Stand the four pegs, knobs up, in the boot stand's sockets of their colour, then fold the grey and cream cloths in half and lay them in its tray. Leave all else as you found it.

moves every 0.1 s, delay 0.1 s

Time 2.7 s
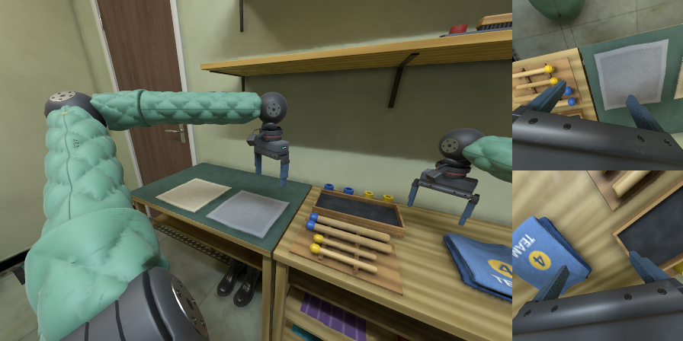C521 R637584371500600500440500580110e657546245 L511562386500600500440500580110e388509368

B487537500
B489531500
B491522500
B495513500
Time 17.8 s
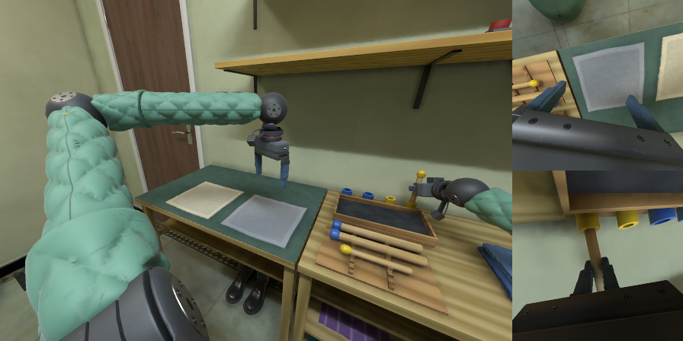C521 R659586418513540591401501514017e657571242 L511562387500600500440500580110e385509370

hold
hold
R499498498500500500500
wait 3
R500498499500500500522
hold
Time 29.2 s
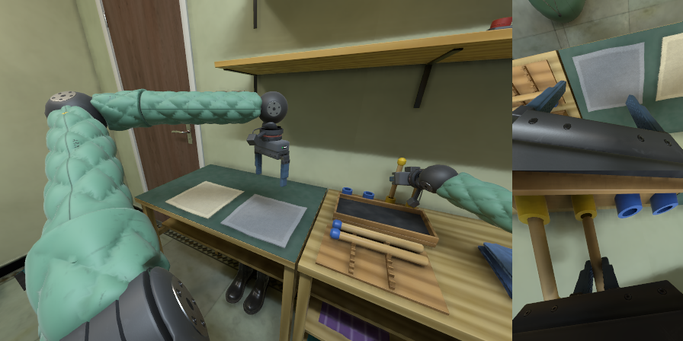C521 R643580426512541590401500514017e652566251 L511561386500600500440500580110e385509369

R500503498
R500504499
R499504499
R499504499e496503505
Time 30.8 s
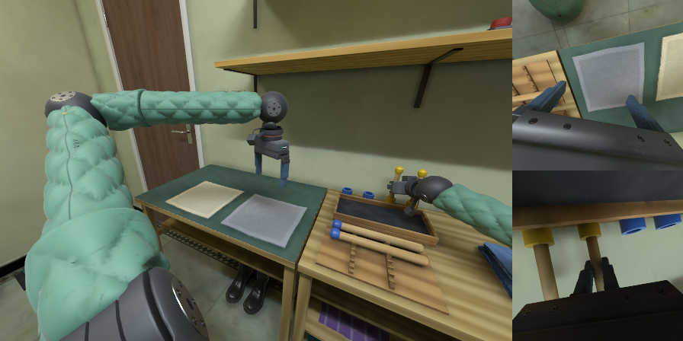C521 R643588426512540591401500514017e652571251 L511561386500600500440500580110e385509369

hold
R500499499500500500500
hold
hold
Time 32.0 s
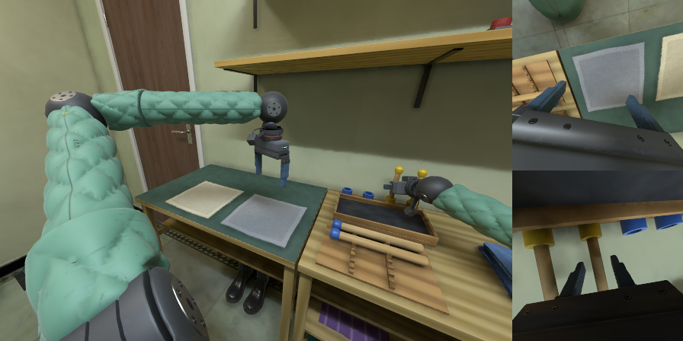C521 R643589426512541591401500514047e652571251 L511561386500600500440500580110e385509369

R497495487
R496493476499499500500
R492492463497498498500
R486491458494496497500e516484473
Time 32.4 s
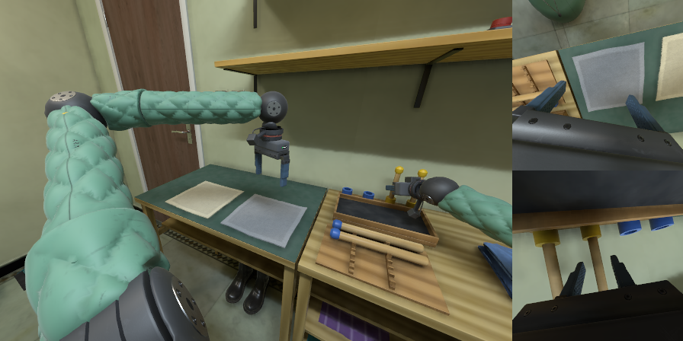C521 R642587420512541590401500513047e654572247 L511561386500600500440500580110e385509369

R480494463490494495500
R476495472487491493500
R473499478484490493500
R474498479484490492500
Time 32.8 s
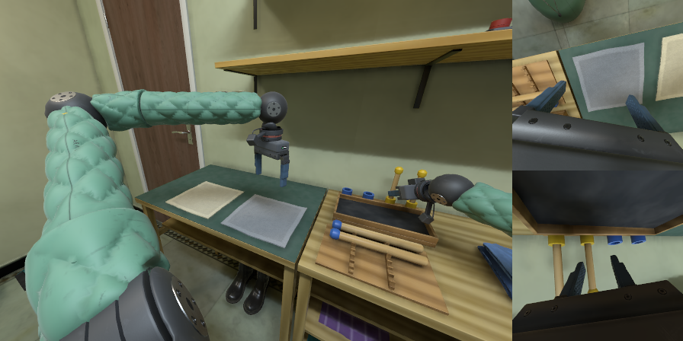C521 R634586407507553584400509503047e660563238 L511561386500600500440500580110e385509369

R475498480484490492500e495471507
R476498479484490493500e494473508
R476498479484490493500e492474511
R476499479484490493500
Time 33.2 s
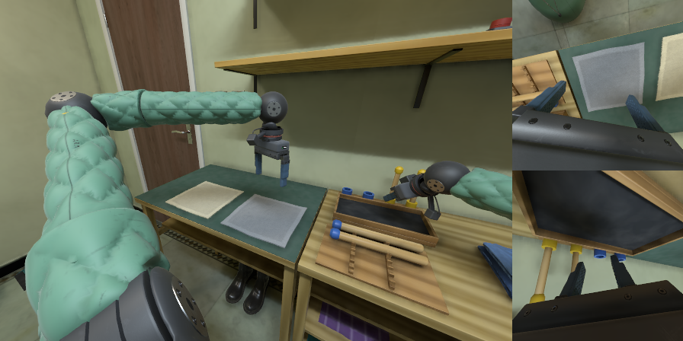C521 R624586399503570571403519486047e659550238 L511561386500600500440500580110e385509369

R476498479484490492500
R476497479485490492500
R476497479485491492500
R477497479485491493500
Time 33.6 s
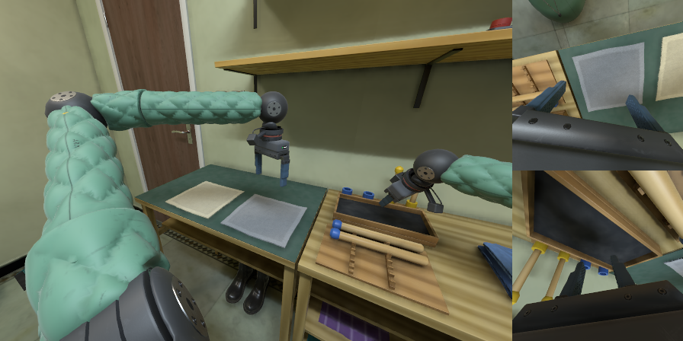C521 R614585391503583555409525468047e657540241 L511561386500600500440500580110e386509369

R477497479485490493500e486482518
R477498479484490492500e485481518
R477497478484490492500e484482519
R478496479485491493500e484484518
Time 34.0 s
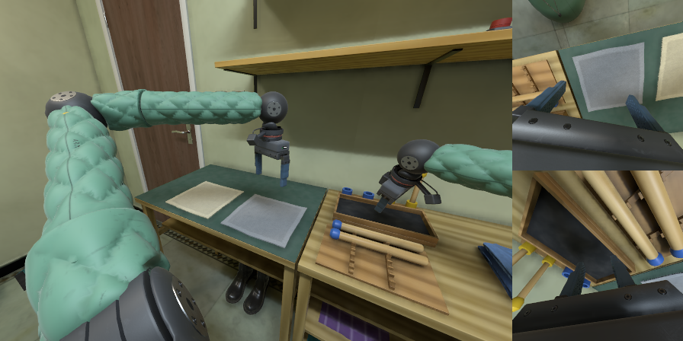C521 R605585382507593536417525450047e652532245 L511562386500600500440500580110e386509369

R478496479485491493500
R478496479485491492500
R478496478485490492500
R478495478484490492500
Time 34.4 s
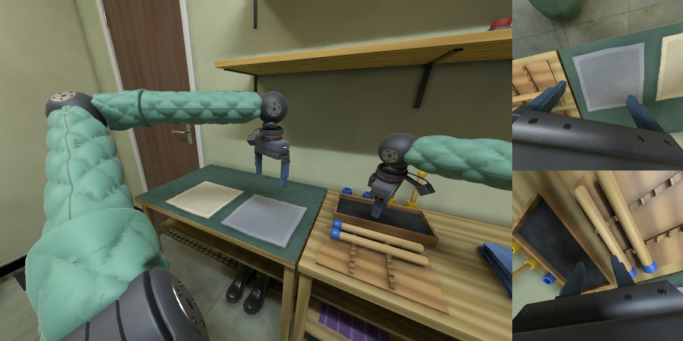C521 R596584374513598517427521435047e646524251 L511561386500600500440500580110e386509369

R478496479484490492500
R479496480485491493500e478487521
R482500480485491493500
R487504482485491492500
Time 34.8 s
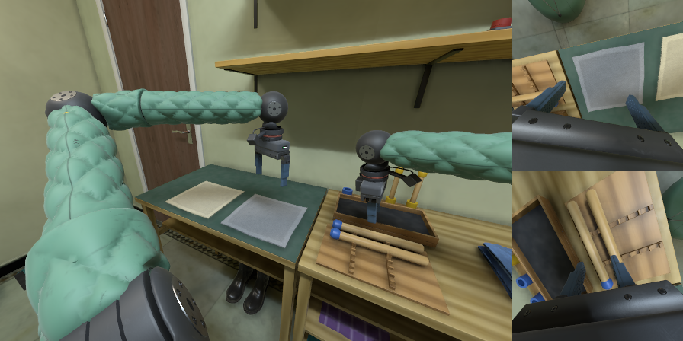C521 R588583366523597498439513422047e639517257 L511561386500600500440500580110e386508369

R493512487486491493500
R498517491488492494500
R502517494491494495500
R503513496493496496500
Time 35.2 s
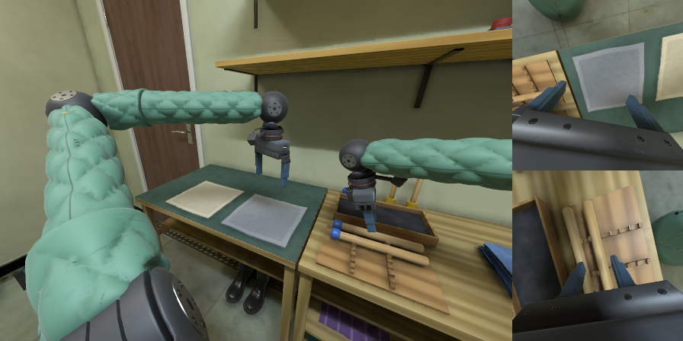C521 R585589361533593484450503414047e633516263 L511561386500600500440500580110e386508369

R502506497496498498500
hold
hold
hold
R504509497e499506504
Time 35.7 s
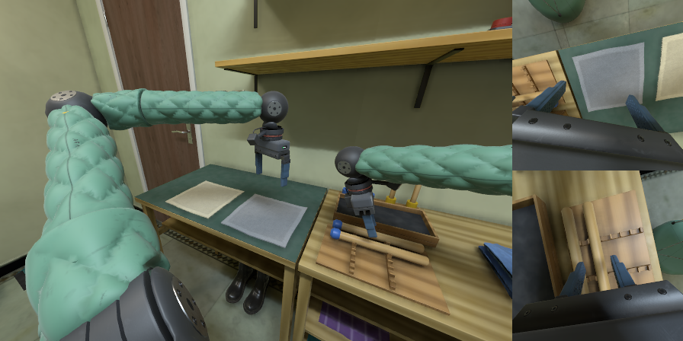C521 R586591361536591480452500412047e632517265 L511561386500600500440500580110e386508369

R508520495
R511528493
R512528493
R511526493
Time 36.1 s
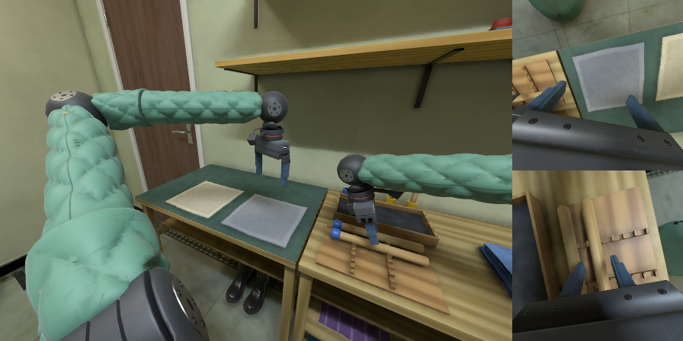C521 R589599360536591480452500412047e634520265 L511561386500600500440500580110e386508369

R507520494
R503510496
R501503498
hold
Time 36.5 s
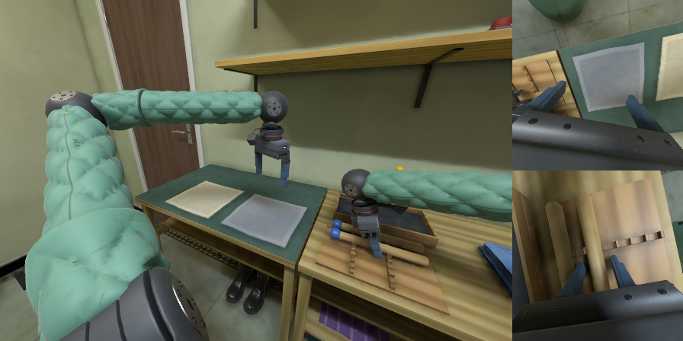C521 R592607358536591480452500412047e636525264 L511561386500600500440500580110e386508369

R500498499501500500460
R500498499501500500460e496500505
R500498499500500500460
R500498499500500500460
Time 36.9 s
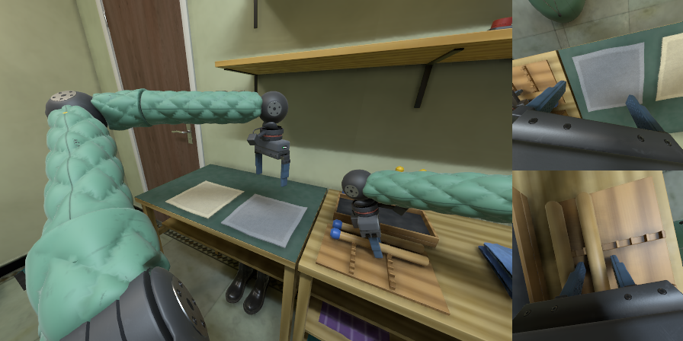C521 R592608358536591481452500412041e637525264 L511561386500600500440500580110e386508369

hold
hold
R500497498
R500487499
R500476501501501500500
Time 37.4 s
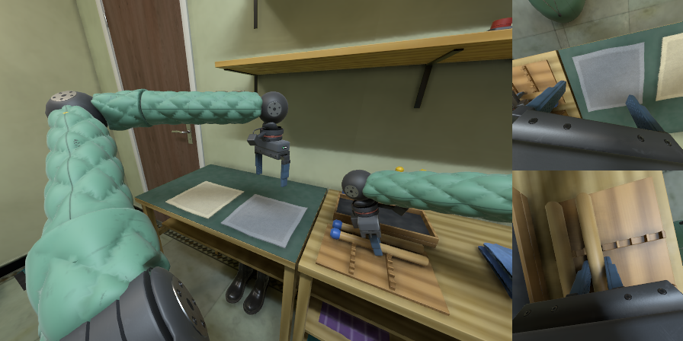C521 R592608358536591481452500412025e636524264 L511561386500600500440500580110e386509369

R500467508505503502500
R501466516509506504500
R502473523512508506500e501500499
R502483527514509507500e501506501
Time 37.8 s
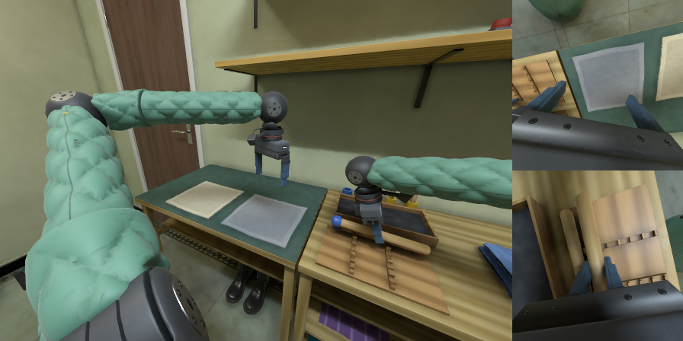C521 R593597361533593485448504414025e637521262 L511561386500600500440500580110e386509369

R503487530515509508500e502510502
R502488530516509508500
R502486529516509507500
R503486530516510507500
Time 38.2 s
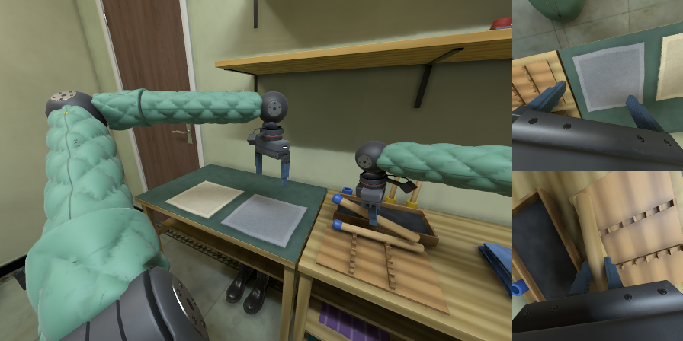C521 R593591373521598500437514424025e638522260 L511561386500600500440500580110e386508369

R503486530516510508500
R503487530516509508500
R504486530516509507500e501512504
R503486530516509508500e500511505
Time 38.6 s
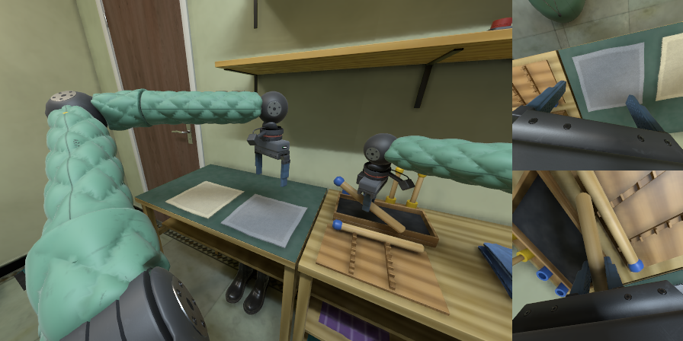C521 R595586388511597522424523439025e641527260 L511561386500600500440500580110e386509369

R503485530516510508500
R503486530516510508500
R503485529516509507500
R504485530516509507500
